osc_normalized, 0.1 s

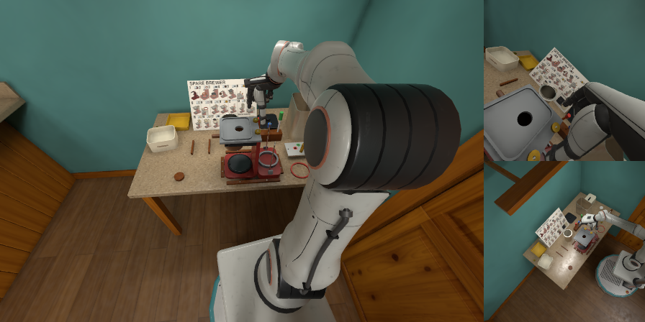R 638 -82 324, 0 -1 -100, 100 9 0, 77, tips 21 1 179, 29 137 180, 2 61 104, -17 57 94, -31 55 85. Base. Camera 16 138 786, 62 -15 -77, -24 -97 0

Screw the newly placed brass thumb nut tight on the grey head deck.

[0.000, 0.000, 0.000, 0.000, 0.000, 0.000, -0.45, 0.000, 0.000, 0.000, -0.011, 0.003, -0.002, 0.007, 0.002, 0.001, 0.000, 0.000, 0.000, 0.000, 0.000, 0.000, 0.000, 0.000, 0.000]
